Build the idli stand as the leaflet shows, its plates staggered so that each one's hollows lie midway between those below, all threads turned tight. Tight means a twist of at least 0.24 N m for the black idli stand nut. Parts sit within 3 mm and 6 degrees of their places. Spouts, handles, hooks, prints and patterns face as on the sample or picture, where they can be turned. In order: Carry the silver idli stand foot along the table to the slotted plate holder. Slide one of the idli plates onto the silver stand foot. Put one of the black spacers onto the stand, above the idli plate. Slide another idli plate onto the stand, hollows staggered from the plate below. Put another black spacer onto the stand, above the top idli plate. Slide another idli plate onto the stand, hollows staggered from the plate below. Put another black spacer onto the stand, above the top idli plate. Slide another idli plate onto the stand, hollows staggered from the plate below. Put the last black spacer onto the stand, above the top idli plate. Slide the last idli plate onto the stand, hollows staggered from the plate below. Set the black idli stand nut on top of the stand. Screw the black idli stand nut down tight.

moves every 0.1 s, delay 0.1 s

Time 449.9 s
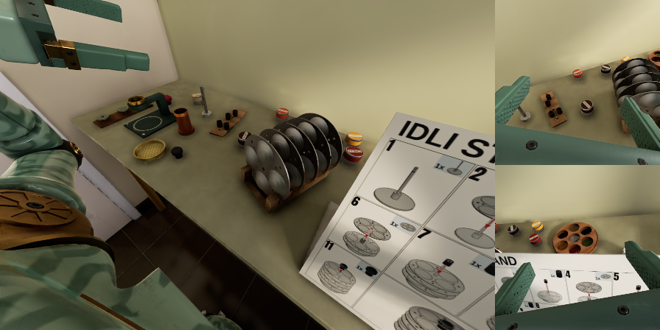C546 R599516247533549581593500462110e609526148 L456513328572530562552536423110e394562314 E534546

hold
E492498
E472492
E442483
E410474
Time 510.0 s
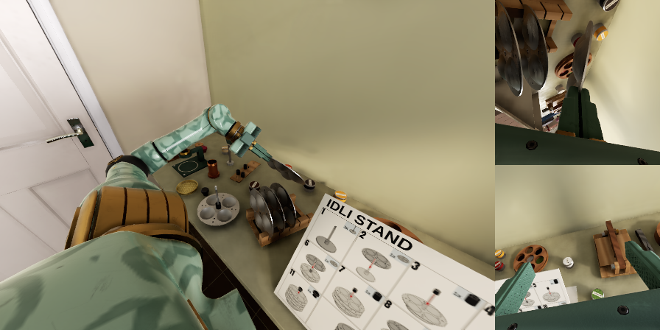C534 R613522212563549560569500428110e563515112 L517577369580558484557436552001e419566338 E559534

L476499499509491489500e482532463
L473500498509491489500e483529460
L471501497510490489500
L470502496510490490500
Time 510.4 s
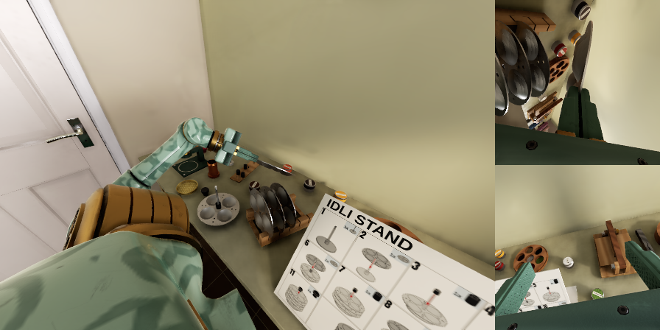C534 R613522212563549560569500428110e563515112 L507577368589546502539422549001e411582321 E559534

L468504495510490491500
L465506494511490491500
L464507492511490491500
L462508490511490492500
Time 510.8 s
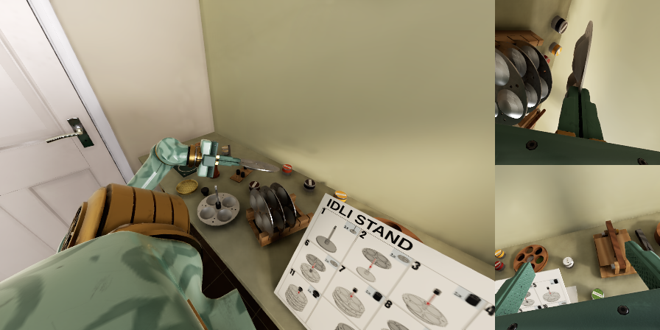C534 R613522212563549560569500428110e562515112 L490578366592528526517409538001e408594299 E559534

L460509488512490493500
L459511486513490494500
L460513484513490495500
L460514480514490497500
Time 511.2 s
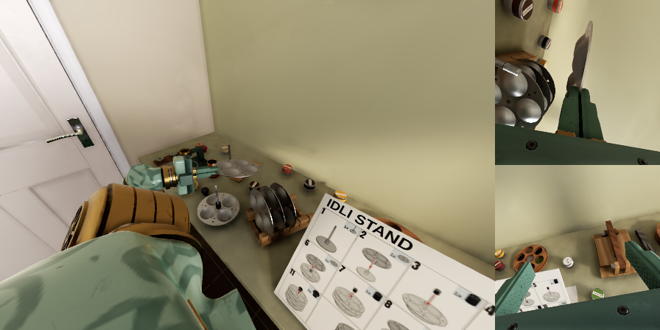C534 R613522212563549560569500428110e562515112 L472583361589512545503402521001e413603273 E559534

L464514479514491499500
L472516480512493500500
L483518485508495501500e514498474
L493517493504498500500e502494485
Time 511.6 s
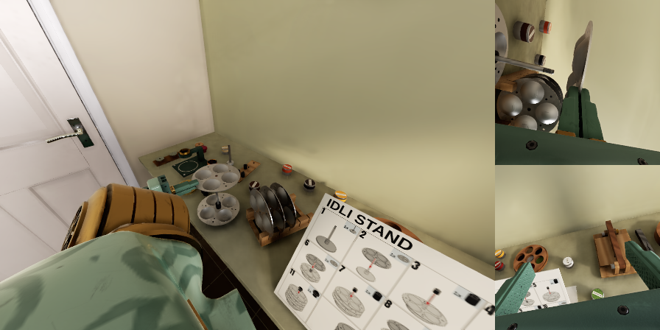C534 R613522212563549560569500428110e562515112 L458590352582502558500400502001e423605252 E559534

L498513499e495494495
hold
hold
hold
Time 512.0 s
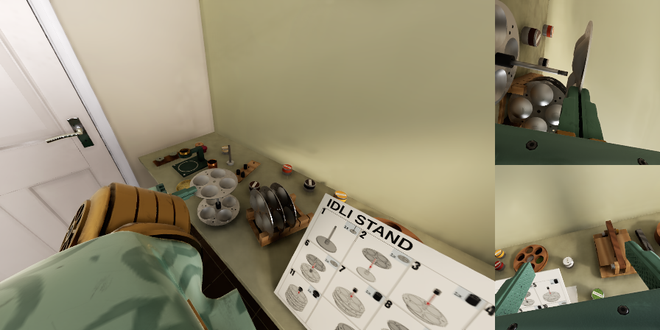C534 R613522212563549560569500428110e562515112 L457594351581500558500400500001e423603248 E559534

L501500500
L501502499
L501503499
L501504499e499498498
L501505499e497496498
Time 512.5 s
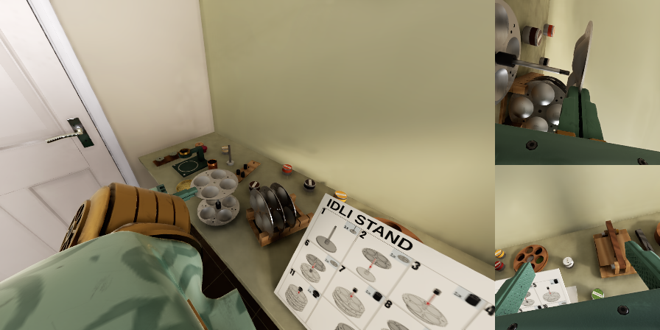C534 R613522212563549560569500428110e562515112 L457595351581501558500400500001e423603248 E559534

L500505499e497497498
L501505500e497498498
L501505500
L500504500
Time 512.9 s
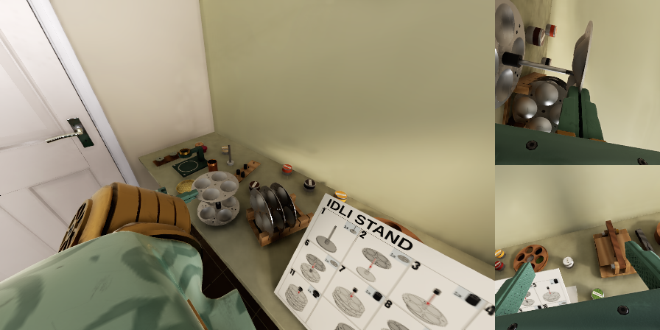C534 R613522212563549560569500428110e562515112 L458598351581501558500400500001e422602247 E559534

L500503499
L500503499
L500502500
hold
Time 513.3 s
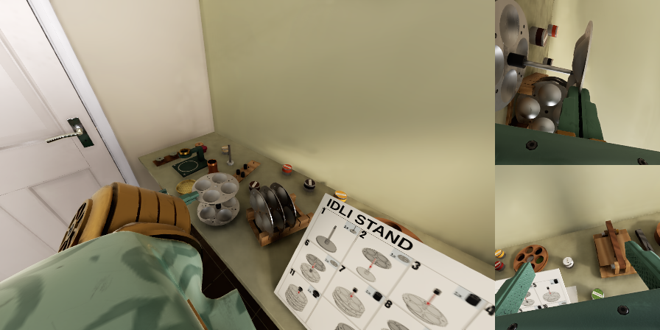C534 R613522212563549560569500428110e562515112 L458599350581501558500400500001e422602247 E559534

hold
L499500500
L499504500500500501500
L500509500499500502500
L500517500497500504500
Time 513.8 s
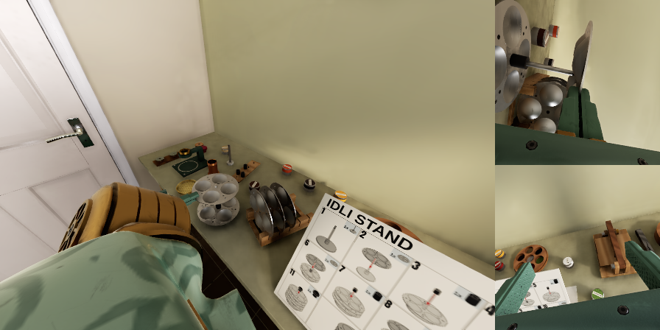C534 R613522212563549560569500428110e562515112 L458600351581501558501400501001e422602247 E559534

L499524501496500507500
L500527501495500507500
L500526500495499507500
L500520500496499505500
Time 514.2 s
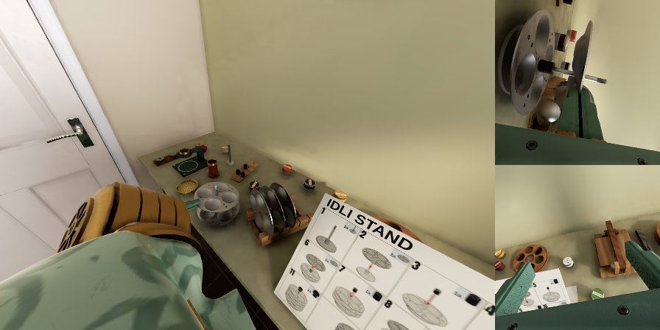C534 R613522212563549560569500428110e562515112 L458609351581510558509401506001e420601247 E559534

L500512500498500503500
L500506501
hold
L500500500500500500500
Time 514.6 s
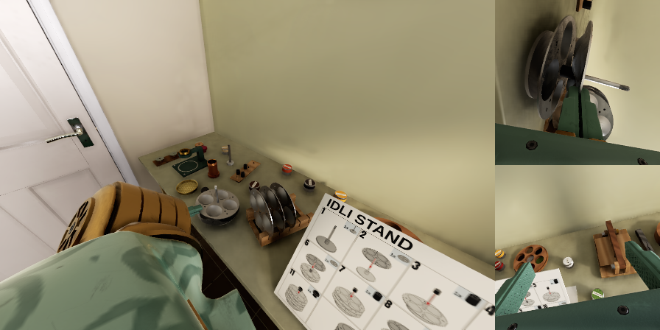C534 R613522212563549560569500428110e562515112 L458617351580519557515402510001e420600248 E559534

L500500500500500500529
hold
hold
hold
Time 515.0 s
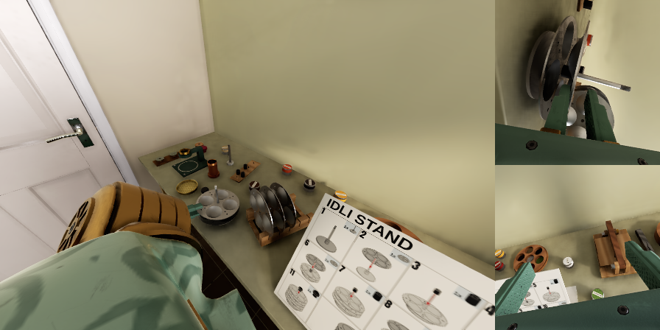C534 R613522212563549560569500428110e562515112 L458617351580519557516402511031e420600248 E559534

hold
hold
L494499496499500500500
L488497491
L482489487
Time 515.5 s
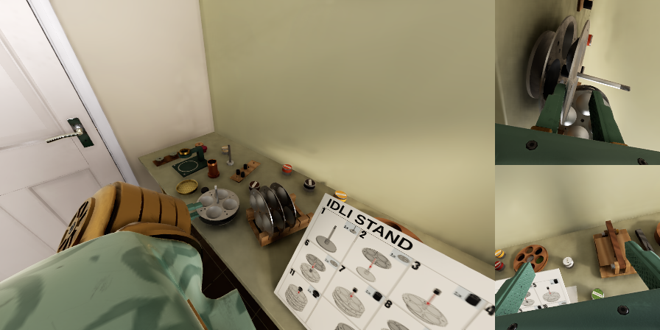C534 R613522212563549560569500428110e562515112 L457617350580519557516402511030e419600247 E559534

L480480487500500501509
L489475504502502505500
L500475524504504510508e479495525
L510481539505505513500
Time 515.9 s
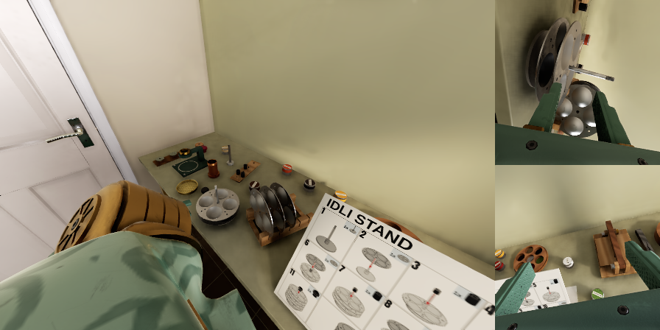C534 R613522212563549560569500428110e562515112 L450609348580521557519402510039e415594245 E559534

L517488546506505515500
L521493548507505516500
L522495547507505516500
L524497546507504516500
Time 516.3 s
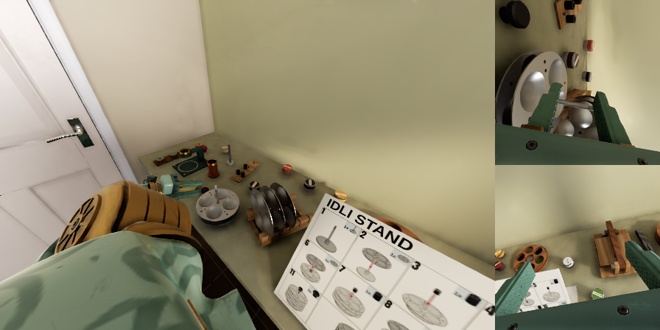C534 R613522212563549560569500428110e562515112 L457604366578534552541409499040e405592266 E559534

L525499545508504516500
L526501544508504516500e500490556
L527503543507504517500e504488556
L526505541507504517500
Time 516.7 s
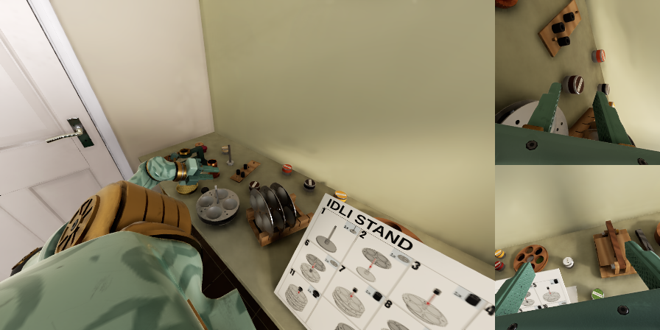C534 R613522212563549560569500428110e563515112 L468603386572547551561422485040e401588292 E559534

L526506540507503516500
L525506538507503516500
L524508536508503517500
L523509534508503517500
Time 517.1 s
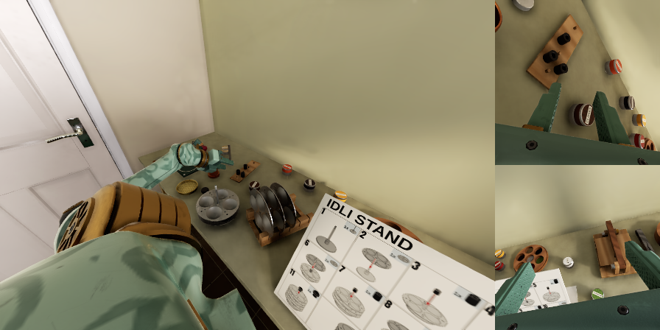C534 R613522212563549560569500428110e562515112 L480606404562558552577441474040e406581315 E559534

L522510532507503517500
L519511531507503517500
L516512529507503517500
L512512526507502517500
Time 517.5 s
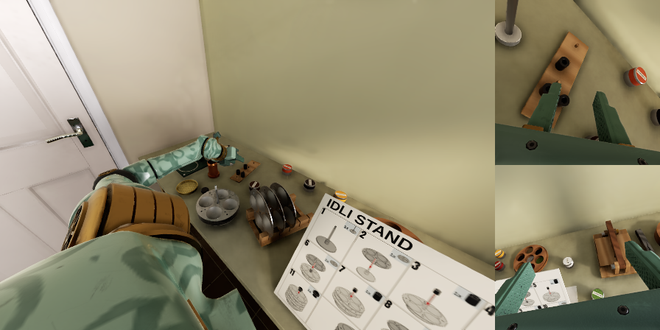C534 R613522212563549560569500428110e562515112 L489610418549566556587466464040e415571333 E559534

L510513523507502517500
L506514519506502514500
L501514517505501511500e520486515
L499514514503500508500e516503508
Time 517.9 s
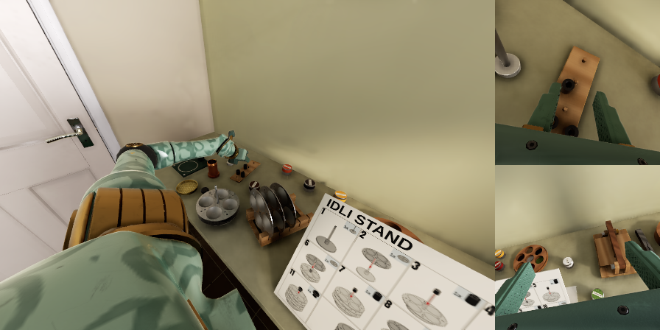C534 R613522212563549560569500428110e562515112 L494616428535571562590491458040e426559345 E559534

L500513510502500505500e511515502
L501512505e507515500
L501506502
hold
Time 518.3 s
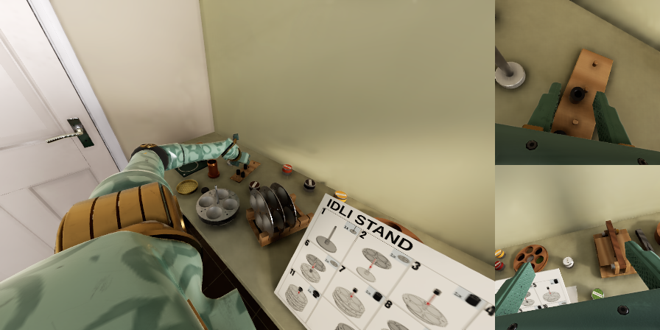C534 R613522212563549560569500428110e562515111 L495622433530571564591500458040e431563347 E559534

hold
hold
L501502502500500500496
L502505504500500500493
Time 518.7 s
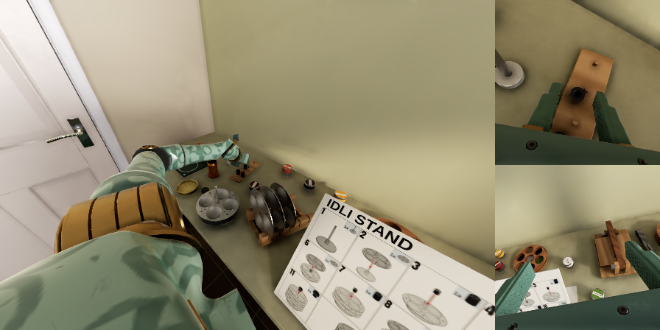C534 R613522212563549560569500428110e562515112 L495623433530571564591500458040e431564347 E559534

L502510505500500499500
L502513505
L502512503
L501508501
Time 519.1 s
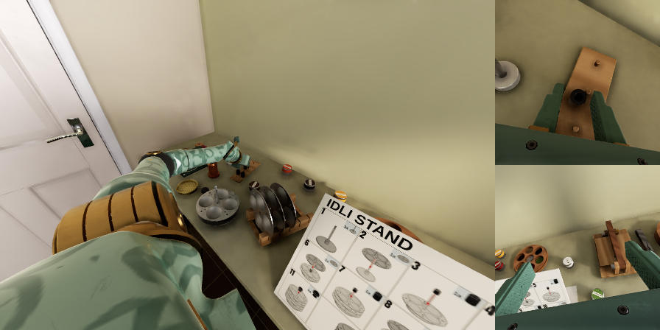C534 R613522212563549560569500428110e562515112 L496627435530571564590500457033e434569346 E559534

L500505500
hold
hold
L500500500500500500467
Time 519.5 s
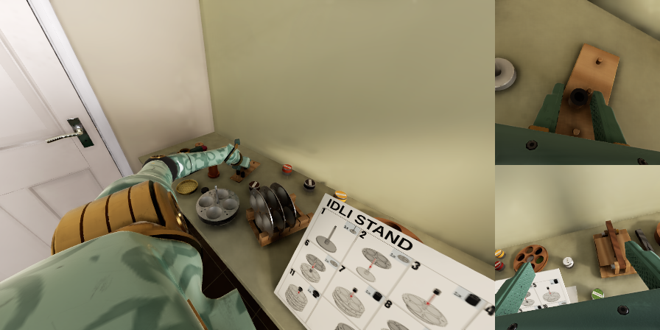C534 R613522212563549560569500428110e562515112 L496629435530571564590500457033e436571346 E559534

hold
hold
hold
L499498500
